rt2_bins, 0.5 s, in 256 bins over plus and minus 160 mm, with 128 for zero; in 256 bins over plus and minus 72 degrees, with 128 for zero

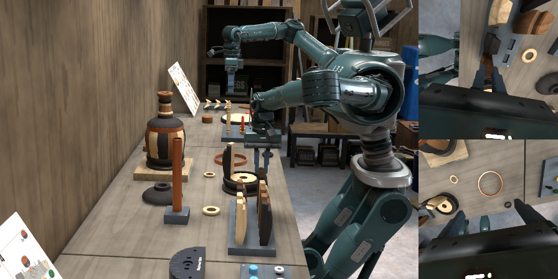R 468 -268 308, -1 0 -100, 0 -100 0, 110. L 354 212 142, -1 0 -100, 100 2 -1, 16. Base. Camera 416 1632 634, 7 -96 -27, -100 -8 2

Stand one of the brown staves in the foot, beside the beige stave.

0 128 128 128 128 128 128 0 109 86 171 128 128 160 255 128 128 128
